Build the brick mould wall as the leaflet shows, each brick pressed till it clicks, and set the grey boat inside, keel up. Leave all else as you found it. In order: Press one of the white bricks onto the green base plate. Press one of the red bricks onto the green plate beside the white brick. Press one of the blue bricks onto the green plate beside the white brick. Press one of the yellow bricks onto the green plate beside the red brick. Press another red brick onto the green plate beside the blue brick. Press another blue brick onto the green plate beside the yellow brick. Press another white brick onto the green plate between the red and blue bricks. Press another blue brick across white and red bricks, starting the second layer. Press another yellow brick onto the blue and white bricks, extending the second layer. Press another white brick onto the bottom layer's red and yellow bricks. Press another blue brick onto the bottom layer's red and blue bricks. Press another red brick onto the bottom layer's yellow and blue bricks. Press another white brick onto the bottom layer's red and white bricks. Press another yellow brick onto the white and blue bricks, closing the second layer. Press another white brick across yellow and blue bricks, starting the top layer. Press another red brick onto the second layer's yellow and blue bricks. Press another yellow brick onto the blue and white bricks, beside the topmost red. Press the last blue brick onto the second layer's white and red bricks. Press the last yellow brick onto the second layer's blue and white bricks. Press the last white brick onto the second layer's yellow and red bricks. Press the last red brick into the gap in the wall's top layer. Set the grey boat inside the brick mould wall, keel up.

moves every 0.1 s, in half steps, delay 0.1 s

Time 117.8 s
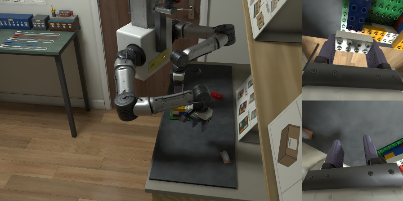C536 R546759552500600501421499561042e464727556 L526759634500600501482501402062e593704683

R552510379497426498500e571496511 L495510492
R550518387498430499500e579496517
R544530396498436499500e588498522
R534534420498450499500e577502525
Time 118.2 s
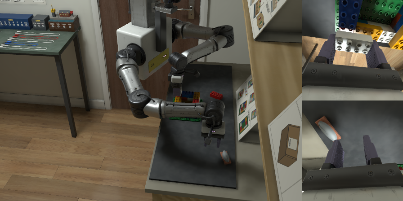C536 R556762526500600501401500512042e479725558 L524760632500600500482500402062e590705680

R525536445497464498500
R514532471496480500500 L500502500
R506522490
R503512499
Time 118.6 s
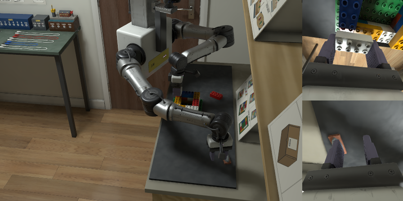C536 R560769516500600500401500489042e493726562 L525760632500600500482500402062e590705680

hold
R500502500
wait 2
L500510500
L498520499
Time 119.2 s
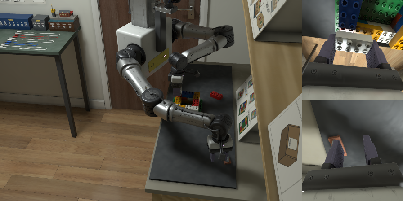C536 R561770516500600500401500489042e493727562 L525760632500600500482500402062e590705680

L498524499
L500524500
L503518499
L503512499
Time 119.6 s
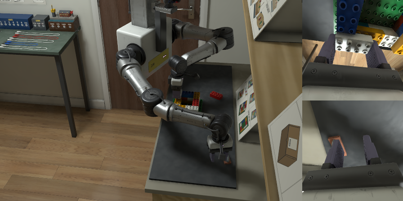C536 R561770516500600500401500489042e493727562 L524765632500600500482500402062e590708679

L500512500
L500518500
L500526500
L500532500500500500500
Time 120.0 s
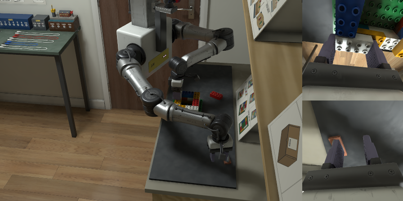C536 R561770516500600500401500489042e493727562 L525766632500600500482500402062e590709679

hold
hold
L500516500
L500506500500500500510
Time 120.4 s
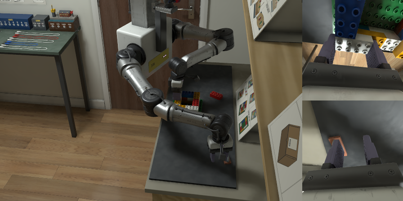C536 R561770516500600500401500489042e493727562 L525767632500600500482500402062e590709679

L500504500500500500508
hold
hold
L500498500
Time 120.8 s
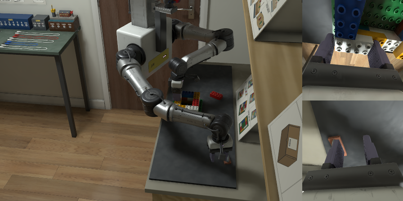C536 R561770516500600500401500489042e493727562 L525768632500600500482500402070e590709679

R506498506 L500490500
R515498514 L500480500
R532496527 L502472501
R544498539 L506468502500502500475
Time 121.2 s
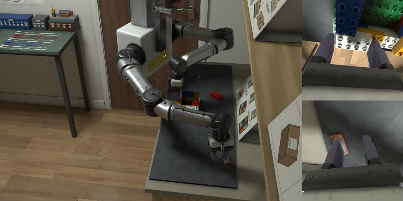C536 R563769518500600500401500490042e494727563 L525765632500600500482500402070e590708679

R542500538 L522472507500506500500
R533504530 L545482512500512500500
R518504516 L574492518500520500500
R507504507 L597498523500526500500
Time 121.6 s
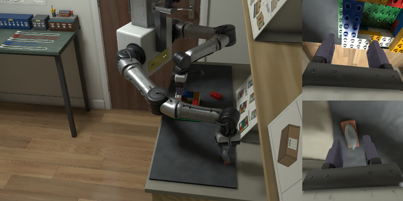C536 R571769525500600500401500489042e499727565 L531759634500600500475500403063e594705683

L611500527500530500500
R500502500 L614502529500532500500
L614506529501532498500
L612510528501532498500
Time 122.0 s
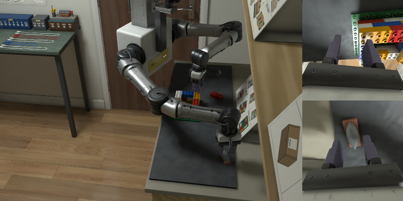C536 R572770526500600500401500489042e500727565 L555760640500600500454500411045e606708700

L604522526500528500500
L589532523500524500500
L561538515501518498500
L535538508501510498500
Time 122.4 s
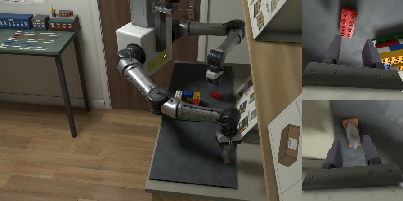C536 R572770526500600500401500489042e500727565 L577765645500600500437500422045e614713716

L512530503
L504520500
L500512500
hold
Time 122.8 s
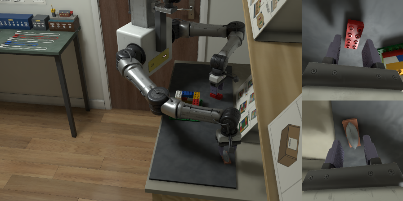C536 R571770526500600500401500489042e500727565 L580771645500600500435500424045e615717719

hold
hold
L500512500
L498526499
L498530499
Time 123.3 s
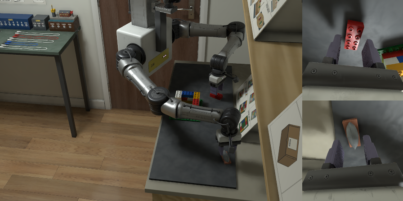C536 R572770526500600500401500489042e500727565 L579772645500600500435500424045e615717718

L500526500500500500476
L500520500
L500514500
hold
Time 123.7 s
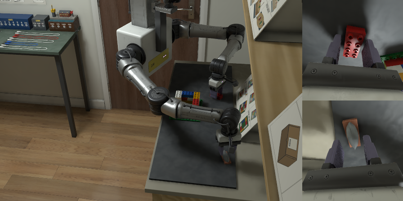C536 R572770526500600500401500489042e500727565 L579778645500600500435500424045e615721718

hold
hold
hold
hold
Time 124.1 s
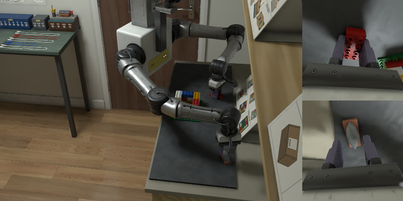C536 R572770526500600500401500489042e500727565 L579778645500600500435500424031e615721718

hold
L500488500
L500474500
L500456500e499466502
Re501494498 L495442497500502500500
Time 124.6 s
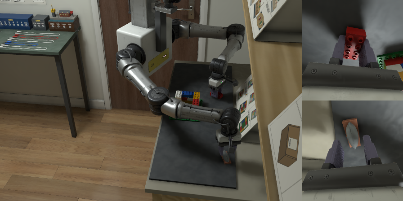C536 R571770526500600500401500489042e500727565 L579776645500600500435500424030e615720718

L479436489500512500500
L458438476500524500500
L429450462500538500500
L408464451500548500500
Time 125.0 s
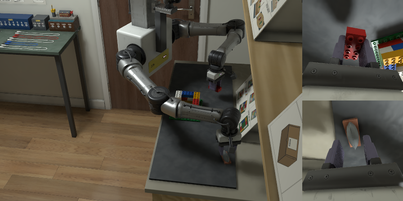C536 R572770526500600500401500489042e500727565 L575763643500600500428500430030e613711715

L396482444502556501500
L391494441500560500500
L390500442500558500500
L390502442499558502500
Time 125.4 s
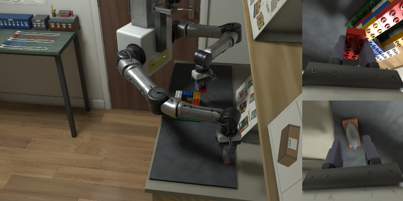C536 R571770526500600500401500489042e500727565 L553758631501600500407501464030e603709695

L393502444499556502500
L403504448500552500500
L426508460500540500500
L450510474499528502500
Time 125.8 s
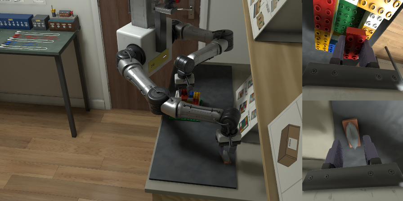C536 R571770526500600500401500489042e500727565 L530758620500600501400500505030e588711677

L477510488
L493508496498504499500
hold
L502500501500500500500
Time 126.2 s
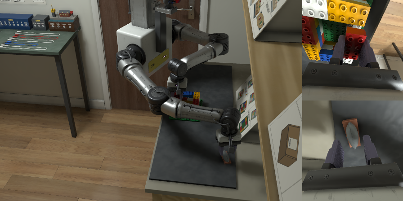C536 R572770526500600500401500489042e500727565 L523760616500600500402500518030e583712672

L502500501
hold
R500502500 L500502500
R500514500 L499508502510500499500
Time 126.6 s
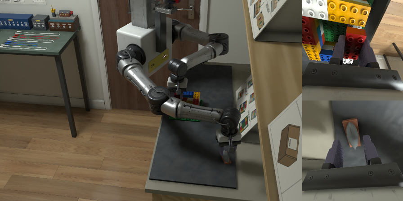C536 R572770526500600500401500489042e500727565 L523760616500600500402500518030e583712672

R499526502 L501514503518500497500
R497530501500498500500 L498512499
R498528499500498500473 L498506496
R500520500 L499506497497500501500
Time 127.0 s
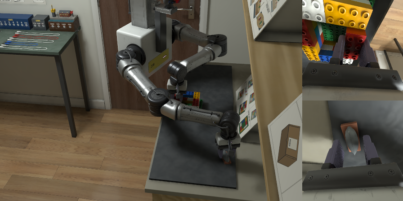C536 R571775526500600500401500489042e499729565 L523762616501600508402500518030e580713670

R502512501 L501510498493500500500
L501512498489500503500
L500514500489500503500
L502512501492500502500
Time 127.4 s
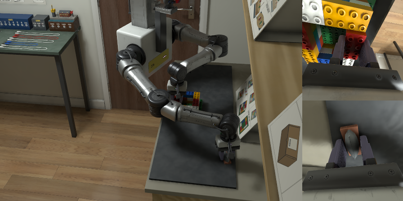C536 R571777526500600500401500489027e500731566 L523765616500600502402500518030e582714671

L500512500
L500516500
L500520500
L499526502
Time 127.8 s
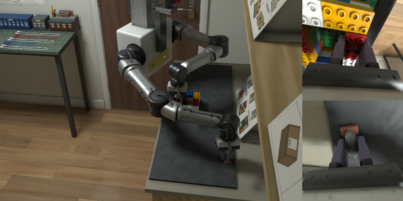C536 R571777526500600500401500489023e500730566 L523766616500600500402500518030e583716672

L499530502
L499528502
hold
hold
hold
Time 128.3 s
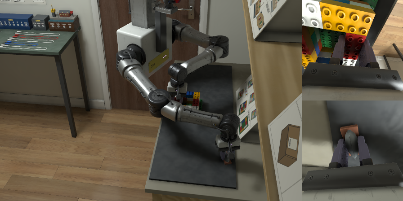C536 R572777526500600500401500489023e500731566 L523767616500600500402500518030e583716672

hold
hold
R498500503
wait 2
R497500501
L499526502
L499516502
L499506502501500498510
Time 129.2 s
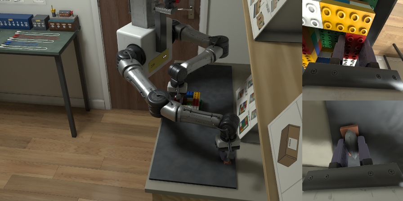C536 R571777526500600500401500489023e499731565 L523767616500600500402500518030e583716672

L499504502501500498508
hold
hold
hold
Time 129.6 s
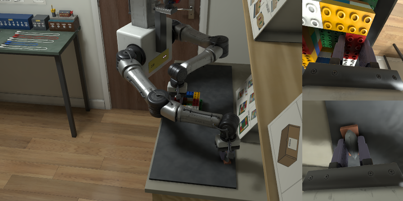C536 R571777526500600500401500489023e499731565 L523767616500600500402500518030e583716672

hold
L500502500500500500500
hold
R500498500 L500498500
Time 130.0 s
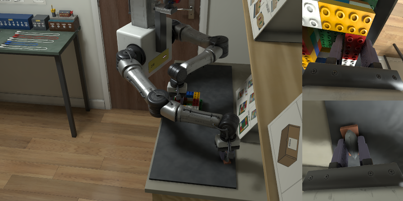C536 R571777526500600500401500489023e499731565 L523768616500600500402500518038e583716672

R500488500 L500490500
R500474500 L500480500
R500456500 L502470501
R500442504 L504464505
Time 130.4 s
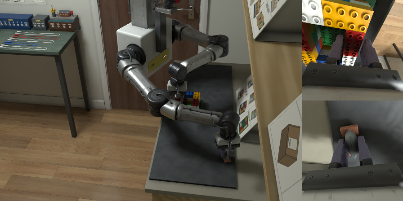C536 R571773526500600500401500489023e499729565 L523765616500600500402500518038e583715672

R492436521500502500500 L513466517
R482438543502504501500 L527476536
R470450573502508501500 L545488559e550486548
R463466597502510501500 L560496578e567488570
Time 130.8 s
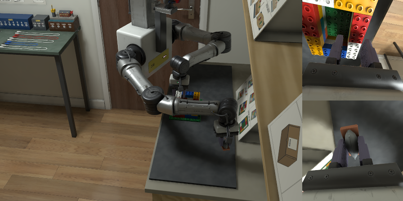C536 R569760533500600500400500491023e494724563 L527758622500600500402500518038e587711675

R457484610502510501500e431500478 L567500589
R454496615502510501500 L569502593
R453500617502510501500 L571502594
R453502617502510501500 L571502594
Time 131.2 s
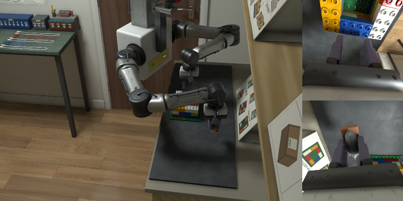C536 R559756556500600499400500498023e480724558 L542758641500600499402500518038e601709692

R454502618502510501500 L568502590
R454502618502512501500 L563502584
R454502615503512502500e488498497 L548504563
R454500615503510502500e498498499 L533504542
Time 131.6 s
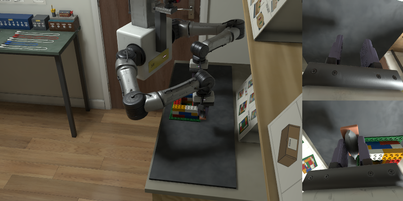C536 R550757581500600499400501507023e473726557 L556758659500600499402500518038e613711715

R454500615502510501500e509502501 L516504520
R455502616502510501500 L506504506
R459506606502510501500
R464510591502508501500
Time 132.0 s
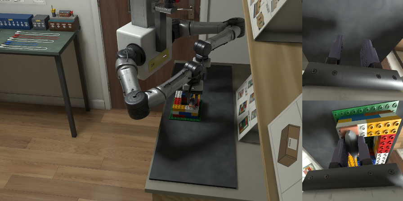C536 R540757606500600499401500514023e475726557 L559759663500600500402500518038e616712722

R475516562503506499500 L500500500
R487522536
R495520516
R498514506
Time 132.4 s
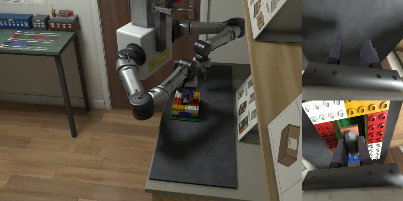C536 R536760618501600500402500518023e480728558 L559759663500600500402500518038e616712722

hold
R500502500
hold
hold
R500500500
hold
R501500498
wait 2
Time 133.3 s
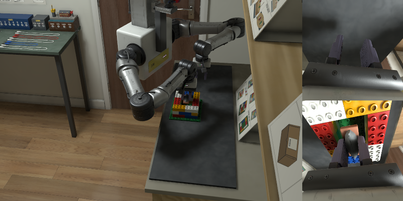C536 R536762618500600500402500518023e480729558 L559759663500600500402500518038e616712722

hold
R500506500
R500514500
R500524500
R500530500
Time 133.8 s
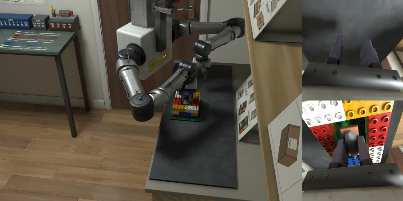C536 R536764618500600500402500518023e480730558 L559759663500600500402500518038e616712722

R500532500
R500532500
R500528500
R500522500500500500490
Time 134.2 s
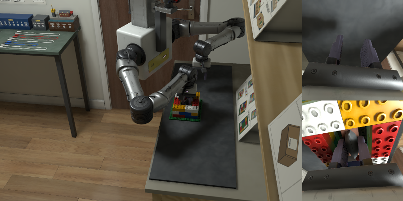C536 R536771618500600500402500518023e479734559 L559759663500600500402500518038e616712722

R500520500
R500518500
hold
R500502500
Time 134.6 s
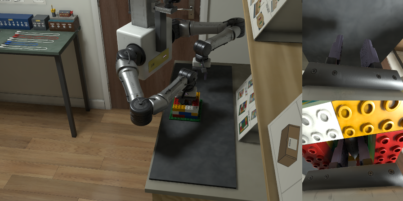C536 R536775618500600500402500518023e479737559 L559759663500600500402500518038e616712722

hold
hold
hold
hold
R500500500500500500510
R500500500500500500507
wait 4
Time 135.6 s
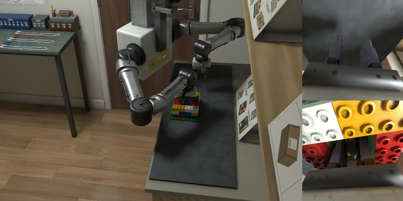C536 R536775618500600500402500518032e479737559 L559759663500600500402500518038e616712722

R500494500
R500482500
R500464500
R500446500
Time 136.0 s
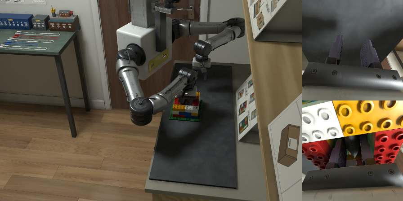C536 R536773618500600500402500518030e479736559 L559759663500600500402500518038e616712722

R501432498500500500520e510456499
R499424494e503452495
R495422478e489450495
R489428453e466458490
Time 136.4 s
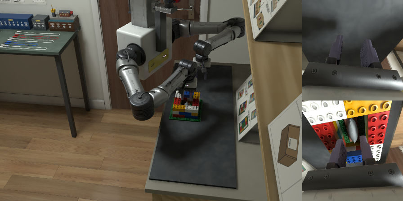C536 R536759617501600500402501518030e480727558 L559759663500600500402500518038e616712722

R489438427e444472488
R485458408e431488490
R484476412e436494493
R488494433e448498496
